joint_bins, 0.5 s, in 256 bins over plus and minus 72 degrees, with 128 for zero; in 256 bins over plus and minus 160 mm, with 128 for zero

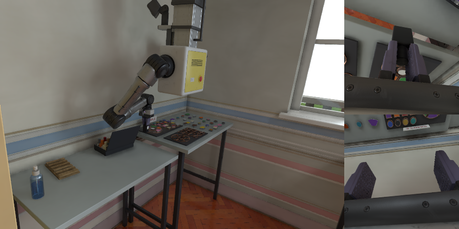R joints 121 73 -84 140 -57 105 -109, 281 -300 1419, 0 0 -100, 0 100 0, 94. L joints 30 24 -80 128 35 -106 7, 240 41 1008, 0 0 -100, 99 12 0, 17. Torso joints 560. Base. Camera -643 1210 1476, 48 -84 -26, -85 -52 7

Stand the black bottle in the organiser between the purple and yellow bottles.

128 128 128 128 128 128 128 255 145 141 134 113 147 145 85 1 128 128 128 128
